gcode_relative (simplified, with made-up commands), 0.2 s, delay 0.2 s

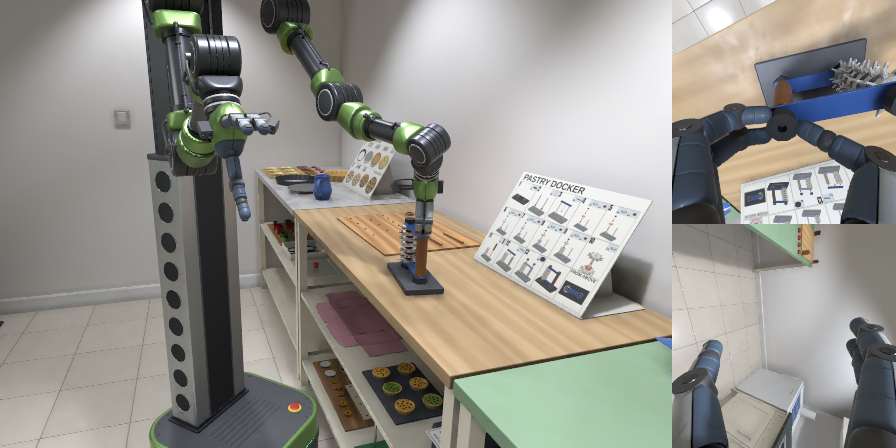R 533 -537 375, 74 -50 -45, 37 -25 89, 126, tips 0 -75 146, 12 74 147, -12 74 147. L 616 29 153, 0 1 -100, -32 95 1, 21, tips 0 20 129, 12 -19 130, -12 -18 130. Base. Camera 966 -1069 482, -46 85 -26, 88 48 1

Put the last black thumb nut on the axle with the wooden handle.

T2 G91 G1 X0.0 Y0.0 Z0.0 A-0.1 B0.0 C-23.3 S5.5
T2 M100 (middle) 0.0 1.0 0.0
